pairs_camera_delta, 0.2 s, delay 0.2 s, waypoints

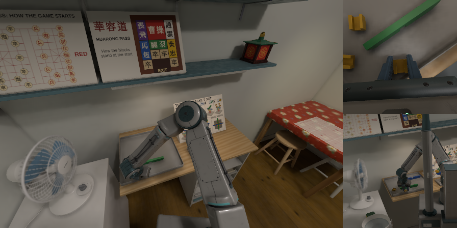R -161 341 742, 9 48 87, 98 13 -17, 27. Base. Camera 745, 0 -80 -60

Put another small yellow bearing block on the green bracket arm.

position x=+24 y=-37 z=-19 rotation rx=-0.2 ry=+0.5 rz=+0.4 grip=-10 | base forward=+0 left=+0 turn_left=+0.0
